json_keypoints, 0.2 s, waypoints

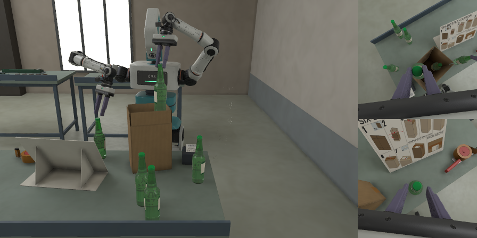R 383 -276 1042, 34 -20 -92, -50 -86 0, 50. L 429 121 1353, 39 -9 -92, -23 -97 0, 29. Base. Camera 1904 450 1592, -93 -14 -34, -16 99 1
{"right": {"points": [342.0, -252.1, 1152.2, 400.1, -245.9, 1041.7, 364.9, -306.5, 1042.0]}, "left": {"points": [382.1, 132.5, 1463.0, 423.4, 97.5, 1353.2, 434.5, 145.2, 1353.1]}, "base": [0.0, 0.0, 0.000]}

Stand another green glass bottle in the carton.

{"right": {"points": [349.0, -257.3, 1126.6, 407.4, -250.4, 1016.3, 372.8, -311.3, 1016.4]}, "left": {"points": [382.1, 128.4, 1416.2, 426.9, 110.6, 1305.8, 430.2, 130.3, 1305.8]}, "base": [0.0, 0.0, -0.001]}
